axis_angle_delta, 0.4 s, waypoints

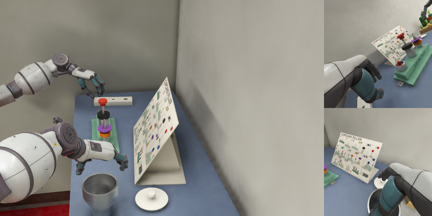R 567 -229 179, 4 38 -92, 100 -4 3, 119, tips 21 -14 152, 34 130 154, 9 131 154. L 659 519 107, 37 -26 -89, -73 51 -46, 29, tips 22 -33 153, 34 -83 154, 9 -83 154. Base. Camera 442 -1226 914, 29 84 -45, 95 -31 3

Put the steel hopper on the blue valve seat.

right position: -0.9 -4.3 -0.5; rotation: 0.05 -0.02 1.00 7.3; thumb: 0.0 0.1 0.0; index: 0.0 0.0 0.0; middle: 0.0 0.0 0.0
left position: 0.0 -0.1 0.1; rotation: 0.91 0.40 0.12 0.1; gripper: 3.0; thumb: 0.0 0.1 0.0; index: 0.0 -0.1 0.0; middle: 0.0 0.0 0.0
base: 0.0 0.0 0.0
